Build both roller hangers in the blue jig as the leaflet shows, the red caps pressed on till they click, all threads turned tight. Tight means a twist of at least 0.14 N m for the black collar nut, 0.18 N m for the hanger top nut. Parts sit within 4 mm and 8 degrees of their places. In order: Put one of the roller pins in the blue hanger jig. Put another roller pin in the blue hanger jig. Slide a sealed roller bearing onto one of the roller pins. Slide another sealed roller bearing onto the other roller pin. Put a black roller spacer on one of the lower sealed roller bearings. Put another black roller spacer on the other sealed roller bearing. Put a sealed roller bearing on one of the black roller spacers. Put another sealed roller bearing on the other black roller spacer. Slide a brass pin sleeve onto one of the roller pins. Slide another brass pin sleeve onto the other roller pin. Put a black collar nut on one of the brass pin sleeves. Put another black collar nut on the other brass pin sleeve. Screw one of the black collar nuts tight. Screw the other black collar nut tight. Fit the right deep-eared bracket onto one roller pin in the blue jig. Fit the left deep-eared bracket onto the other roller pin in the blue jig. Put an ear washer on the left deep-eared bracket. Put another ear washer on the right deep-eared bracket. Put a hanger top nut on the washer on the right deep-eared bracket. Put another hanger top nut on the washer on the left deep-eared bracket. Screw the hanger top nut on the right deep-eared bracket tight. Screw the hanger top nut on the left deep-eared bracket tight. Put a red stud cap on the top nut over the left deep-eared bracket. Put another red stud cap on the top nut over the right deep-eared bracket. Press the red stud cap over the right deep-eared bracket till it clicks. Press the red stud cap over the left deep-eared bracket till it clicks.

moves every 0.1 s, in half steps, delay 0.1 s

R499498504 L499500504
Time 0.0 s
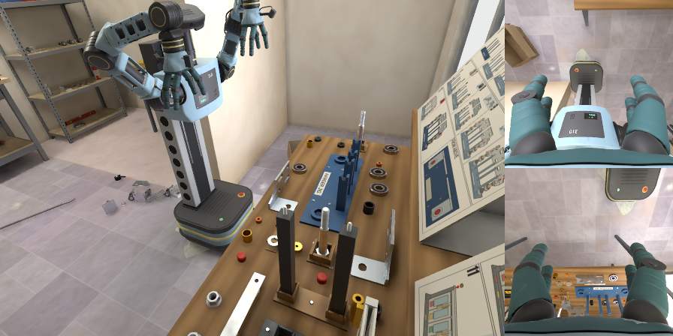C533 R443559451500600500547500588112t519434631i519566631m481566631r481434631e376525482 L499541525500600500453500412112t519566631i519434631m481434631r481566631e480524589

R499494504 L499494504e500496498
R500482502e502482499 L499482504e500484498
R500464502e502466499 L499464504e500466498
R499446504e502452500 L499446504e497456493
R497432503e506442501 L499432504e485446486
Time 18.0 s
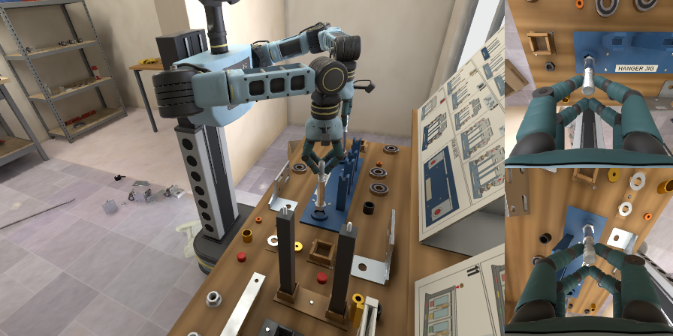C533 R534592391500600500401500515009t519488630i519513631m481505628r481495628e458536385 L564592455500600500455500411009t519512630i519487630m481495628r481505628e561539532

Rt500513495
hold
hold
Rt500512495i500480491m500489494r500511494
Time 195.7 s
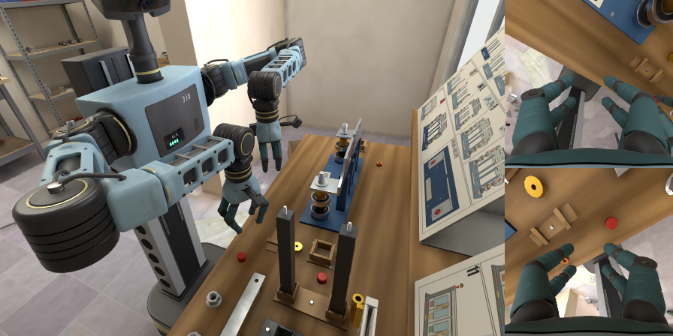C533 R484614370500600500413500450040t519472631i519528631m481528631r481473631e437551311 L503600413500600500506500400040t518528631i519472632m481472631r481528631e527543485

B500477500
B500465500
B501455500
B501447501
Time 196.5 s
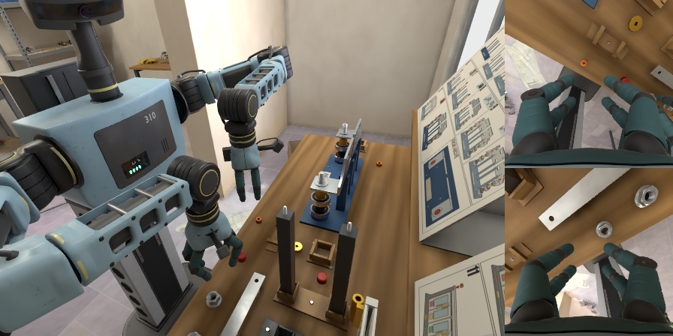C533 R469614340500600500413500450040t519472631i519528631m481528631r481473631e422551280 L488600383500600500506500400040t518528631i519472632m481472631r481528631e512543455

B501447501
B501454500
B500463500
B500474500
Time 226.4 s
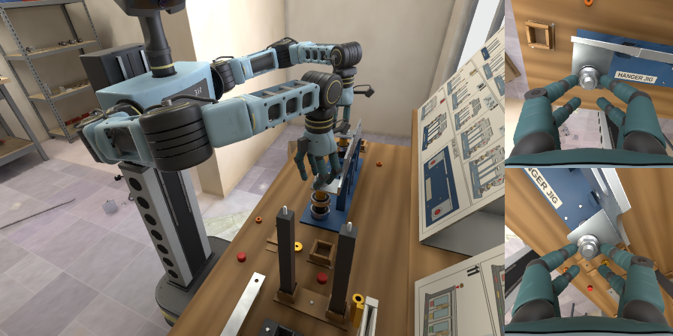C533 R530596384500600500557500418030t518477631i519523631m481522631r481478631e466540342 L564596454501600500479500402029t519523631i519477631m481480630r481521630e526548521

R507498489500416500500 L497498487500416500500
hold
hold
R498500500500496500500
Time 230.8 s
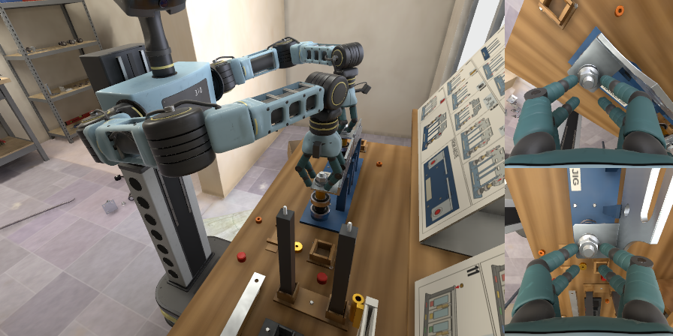C533 R532596382500600500590500457029t518478631i519523631m481522631r481478631e466542342 L564596452500600500525500403030t518523631i519477631m481478631r481522631e526548519

hold
hold
hold
R496500501500510500500t500505500i500495500m500496500r500505500 L498500501500510498500t500494500i500505500m500504500r500496500
R496500501500518498500 L497500503500518498500
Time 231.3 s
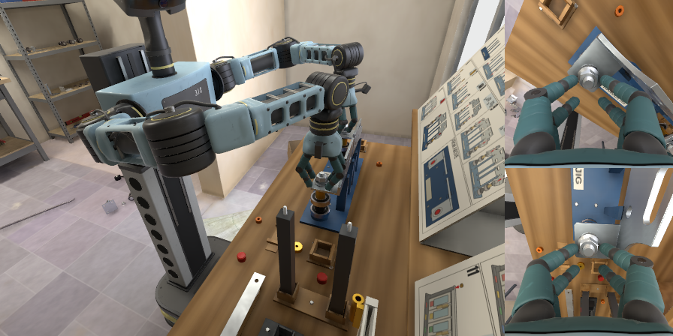C533 R532596382500600500592500460029t518478631i519523631m481523631r481478631e467542342 L564596452500600500525500403030t518523631i519477631m481478631r481522631e526548519

R495500503500524498500t500505500i500495500m500496500r500505500 L497500503500524498500t500494499m500504500r500496500
R493498503500534498500t501500500i500496500m500496500r500504500 L497500505500532500500t500499499i500505500m500504500r500496500
R488500506500568500500t500505498i500493498m500494498r500506498 L498500510500566500500t500495498i500507498m500506498r500494498
R485500511500606500500t500514494i500480491m500482492r500519492e498486501 L498498516500602500500t500486495i500520492m500518493r500482493
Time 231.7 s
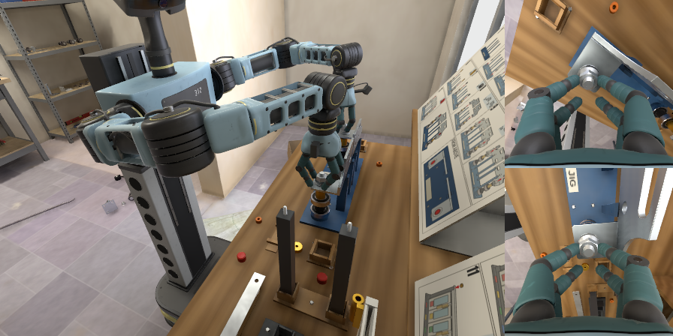C533 R532596382500600500584500446021t519481631i519519631m481518631r481483631e466542342 L564596453500600500510500401021t519518631i519481631m481483631r481517631e526548519

R484500517500636500500t500522490i500470484m500473486r500528485e499480506 L501498521500630500500t500479491i500530484m500527486r500473486
R487498522500650500500t500520491i500472485m500478489r500522488 L505498522502642500500i500531483m500523487
R491498522500656500500t500519492i500472486m500486493r500514492 L510498519502648500500t500481492i500529486m500514493r500486493
R497498524502656500500t500517493i500474487m500488494r500512493 L515498516500650500500t500483493i500525488m500511494r500489494e500500500
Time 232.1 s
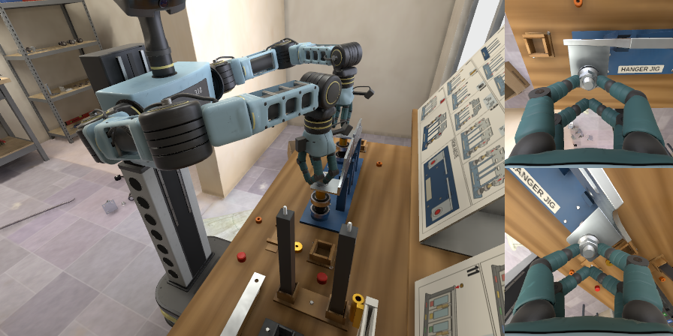C533 R530597385500600500526500404018t518483630i519517631m481506626r481495626e466539342 L564597456500600500443500418018t519516630i519482631m481495626r481505626e525549521

R501498523500656498500t500517494i500475489m500489495r500511495 L518498512500650500500t500484494i500523490m500509496r500491496e500496498
R505498522500658498500t500516494i500476489r500510495 L521498509500650500500t500486495i500522491m500508497r500493497
R512498519500658500500m500490495 L520498503500650500500i500521491m500507497r500494497
R515498516500650500500t500515494i500478490m500491496r500509495 L521498499500642500500t500487496i500520492m500506498r500494498
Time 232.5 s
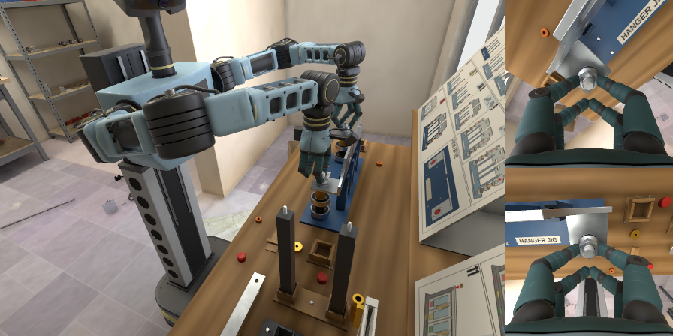C533 R530597388500600500452500412018t518483630i519517631m481506627r481495627e467537345 L567597458500600500403500477018t519516630i519482631m481494627r481506627e525549522

R510498510500608500500t500514495i500479491m500493497r500508496 L513498497500604500500t500488496i500518493m500504498r500495498
R505498505500560498500t501513496i500480492r500507497 L507498497r500496498
Rm500494497r500506497 L500498498500524498500t500489497i500516494m500502499r500497499
R498498501500508498500i500481492 Lt500490497i500515494m500501499r500499499
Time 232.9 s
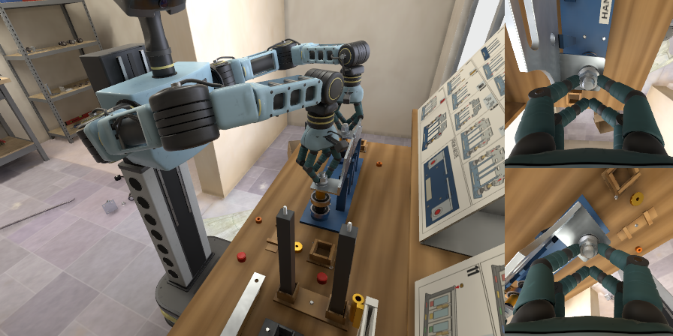C533 R533597391500600500407500462018t518483631i519517631m481507627r481495627e469536348 L570597458500600500409500541019t519517631i519482631m481494627r481506627e526549520

Rt500511496i500482493m500496498r500505498 Lt500491497i500514495
Ri500484494m500497499r500503499 Lt500492497i500513495m500500499r500501500
Rt500510497i500485494m500498499r500502499 Li500512496m500499501
R496498499500496500500t500505498i500492497m500499499r500501499 L498498500500496500500t500496499i500506498m500500501
R494498499500486500500t501500500i500499500m500499500r500501500 L496498499500488500500t500499500i500501500m500501500r500499500
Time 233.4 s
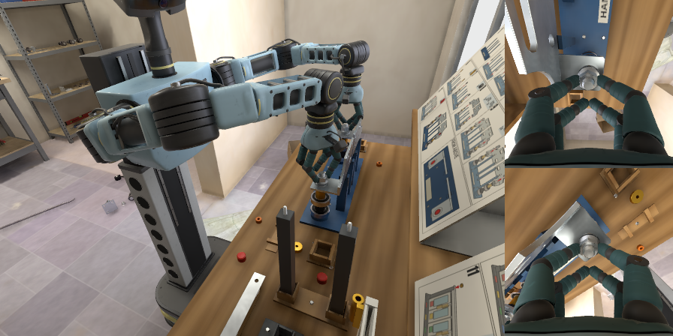C533 R533597391500600500407500464019t519483631i519518631m481507627r481494627e469535348 L570596458500600500409500542019t519517631i519482631m481492628r481508627e526549520

R491498496502458500500t500498500i500502500m500502500r500498500 L492498500500458500500t500502500i500498500m500499500r500502500
R486498491502414500500t500496500i500504500m500504500r500496500e493504486 L483498502498414500500t500504500i500496500m500496500r500504500
R483498484500376500500t499495500i500505500m500508501r500490501 L477498501498376500500t500505499i500495499m500491501r500509501
R482498479500354500500m500510503r500488503 L474498496500354500500t500505500m500489502r500510503
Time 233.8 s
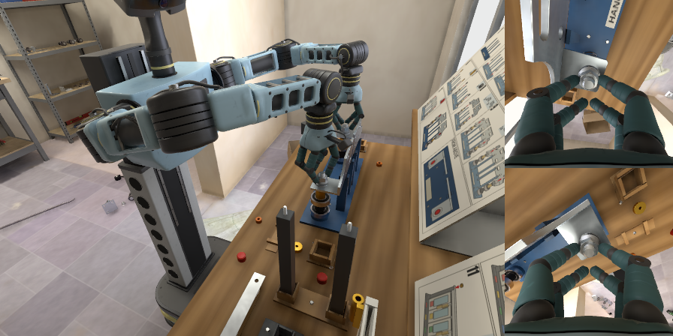C533 R531596390500600500421500439025t519480631i519521631m481510627r481491628e468536347 L569596458500600500401500514026t519520631i519479631m481490628r481510627e526550521

R485500476500346500500t500499500i500501500m500510503r500489503 L475498492500346500500t500503500i500499500m500490502r500510503e497494503
R491500475500344500500m500508502 L476500488500344500500t499500500m500493502e500492498
R498500475500342500500m500505501r500495501 L479498483500344500500t500499500m500495501r500505501e501490496
R502498474500342500500m500503501 L482498479500342500500t500499500m500497501r500503501
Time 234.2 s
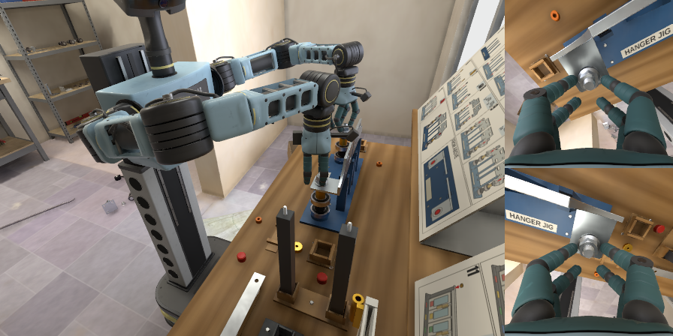C533 R530596386500600500495500400030t519477631i519523631m481520630r481480630e466538344 L565596457500600500424500435031t519524631i519477631m481480630r481520630e525549522

R507498477500342498500 L487498476500342500500
R511498478500342498500 L493498476500342500500
R510500484500368500500 L497498479500370500500
R507500489500416500500 L497498485500416500500
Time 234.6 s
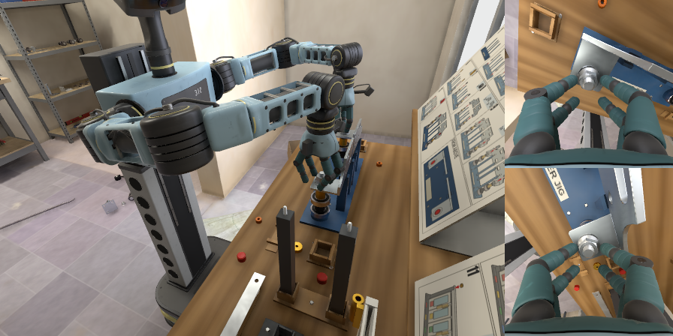C533 R531596383500600500566500425029t519477631i519523631m481522631r481478631e466541342 L564596454500600500491500400030t519523631i519477631m481478631r481522631e526548520

hold
hold
R498498500
hold
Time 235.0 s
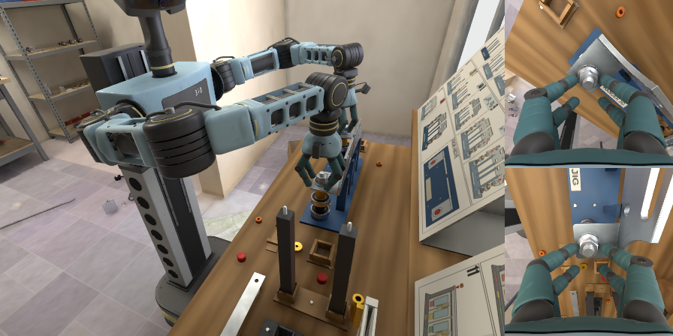C533 R532597382500600500589501454029t519477631i519523631m481523631r481478631e466543342 L564596452500600500527500404030t519523631i519477631m481478631r481523631e527548519

hold
R496498499500508498500t500505500i500494500m500495500r500504500 L498500501500508500500t500495500i500505500m500504500r500495500
R496500501500516498500 L495500503500518498500
R494500501500524498500t500505500i500494500m500495500r500504500 L495500505500524498500t500495500i500505500m500504500r500495500
R493500503500534500500t500499500i500496500m500496500r500504500 L497498505500534500500t500496500i500505500m500504500r500496500
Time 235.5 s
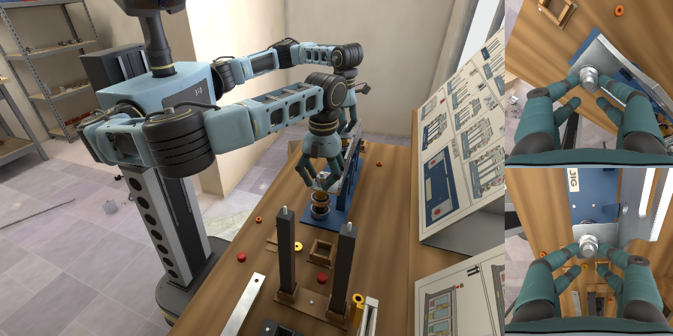C533 R532597382500600500586500450022t519481631i519519631m481519631r481481631e466543342 L564597452500600500522500403023t519519631i519480631m481481631r481519631e526548519

R488500506500566500500t500508497i500487495m500488496r500511496e501486504 L497498512500566500500t500491497i500514495m500513496r500486495
R487500511500604500500t500517493i500475488m500477489r500522490 L498498516500604500500t500482492i500527487m500525488r500474487
R486498517500632500500t500521490i500470484m500474485r500526486 L501500521500632500500t500480490i500531483m500527485r500473484e493500513
R487498522500646500500t500519491i500473486m500484490r500516491 L505498522502644500500t500484492i500526487m500514492r500487492
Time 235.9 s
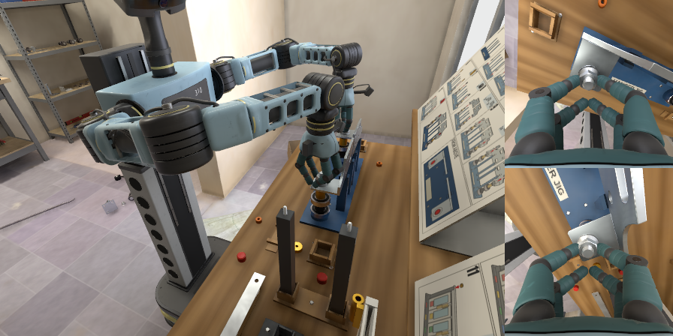C533 R531597383500600500567500426018t519482631i519517631m481508628r481491627e466541342 L564597454500600500492500400019t519517631i519482631m481492627r481506627e526549520

R491498522500650500500t500518493i500474488m500488494r500513494 L510498519502648500500t500487495i500522490m500509496r500492496
R497498524500652500500r500512495 L514498518500650500500t500488495i500520491m500507496r500494497
R501498523500652498500t500517494i500475488m500489495 L518498512500652500500
R507498522502652499500r500511495 L521498509500652500500m500507496
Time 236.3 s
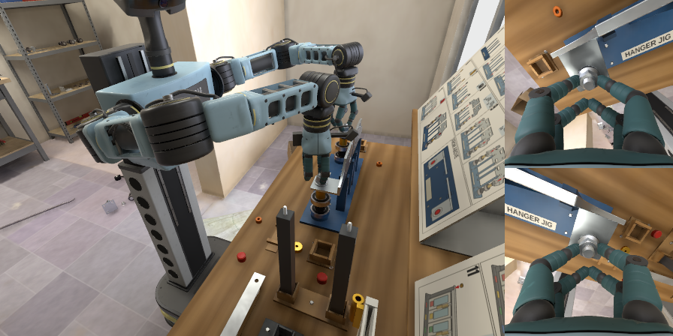C533 R530597387500600499480499402018t519483630i519517631m481505627r481494627e466538343 L566597457500600500416500446018t519517630i519483631m481494627r481505626e525549522

R512498519502652499500t500515494i500477489m500490495r500509495e511484525 L522498503500652500500e507498487
R513498515502646500500t500514495i500479491m500492496r500507496e512482527 L521498499500644500500t499487495i500521491m500508496r500492496e508496485
R510498510500606500500t500513496i500481492m500494497r500505497e509486523 L513498497500606500500
R505498505500560500500t500512496m500495498r500505498
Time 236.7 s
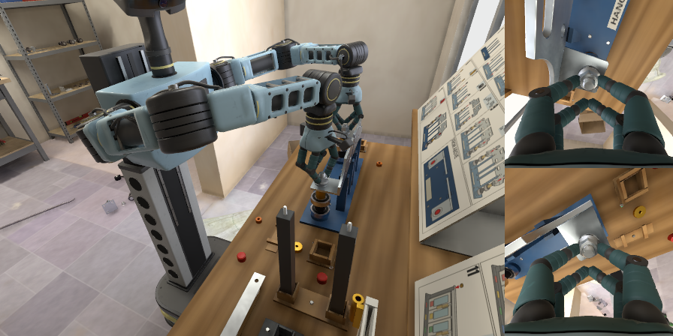C533 R532597390500600500419500441018t518483630i519517631m481505627r481494627e468536347 L569597458500600500401500517018t519517630i519483631m481493627r481505626e526549521

Ri500482493m500496498r500504498
Rt500511496i500483493m500497498r500503498
Rt500510497i500484494m500497499r500503499
Rm500498499r500502499
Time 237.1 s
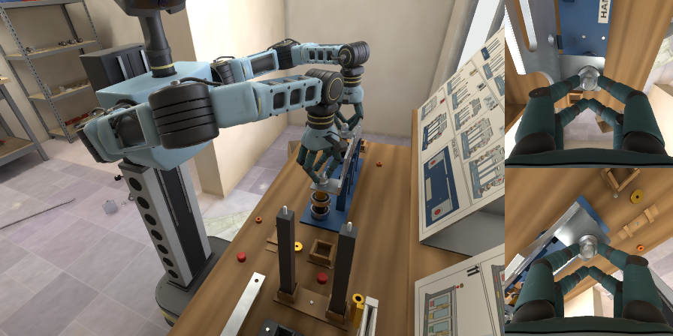C533 R533597391500600500407500464018t518483631i519517631m481506627r481493627e469535349 L570597458500600500409500542018t518517630i519483631m481493627r481505626e526549520

R496498499500494498500t500505499i500492498m500499500r500501500 L498496500500496500500t500493498i500511496m500504498r500496498
R494498499500486498500t500500499i500499500m500499500r500501500 L496496501500488500500t501500500i500500499m500499500r500499500
R491498496498458500500t500498500i500502500m500502500r500498500 L491496502499458498500t500502500i500498500m500498500r500502500
R486498491498414500500t500496500i500504500m500504500r500496500 L483496502499416498500t500504500i500496500m500496500r500504500
R483498486500378500500t500496500i500504499m500505500r500495500 L478496499500378500500r500504500
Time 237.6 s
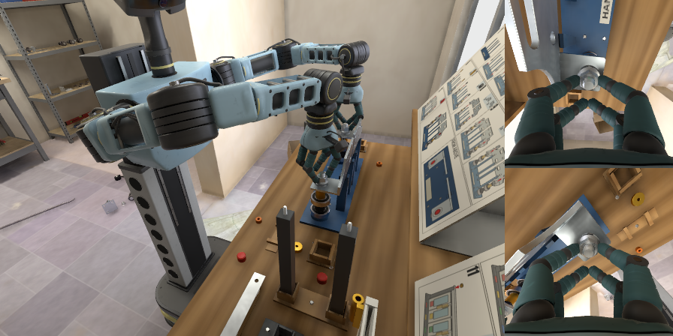C533 R532597391501600500410500456022t518481631i519519632m481507628r481492628e468535348 L570597458500600500406500535022t519519631i519481631m481492627r481506627e526549520

R482500479500356500500 L474498496500358500500
R485500476500348500500t500499500 L475498492500348500500e497494503
R491500475500344500500m500505501r500496501 L476500488500346500500
R498498475500344500500m500508502r500493502 L479498485498344500500m500494502r500508502
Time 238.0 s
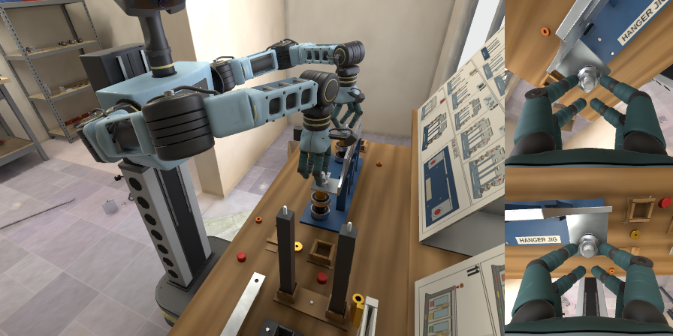C533 R530597388500600500462500407029t518477631i519523631m481511628r481488628e467538344 L567596458501600500407500464028t519522631i519478631m481489627r481510627e525549522

R502500476498342500500m500509502r500492502e498514491 L482498479498344500500m500491503r500510503
R507500477498342500500m500507502r500493502 L487498476500344500500i500499500m500491503r500510503
R511500480498342500500m500505502 L491498475500346500500m500494502r500507502
R510498484500370500500r500497501 L497498479500370500500m500496502r500504502e508492483
